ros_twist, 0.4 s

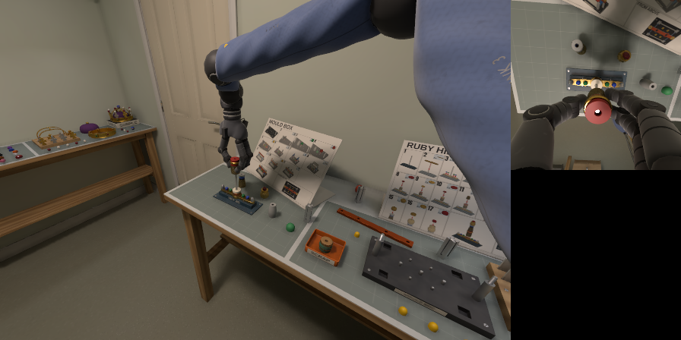R 827 103 1022, -1 0 -100, -55 -84 1, 27, tips 0 -26 176, 15 24 178, -15 25 178. Base. Head 2 28. Camera 148 1 1364, 88 3 -47, 3 -100 0

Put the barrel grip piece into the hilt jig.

twist: {linear: {x: 0.000, y: 0.000, z: -0.102}, angular: {x: 0.00, y: 0.00, z: 0.00}}
gripper: {position: 0.013}
thumb: {thumb_x: 0.000, thumb_y: 0.000, thumb_z: 0.000}
index: {index_x: 0.000, index_y: 0.000, index_z: 0.000}
middle: {middle_x: 0.000, middle_y: 0.000, middle_z: 0.000}
cmd_vel: {linear: {x: 0.000, y: 0.000}, angular: {z: 0.000}}
head: {pan: 0.00, tilt: 0.00}
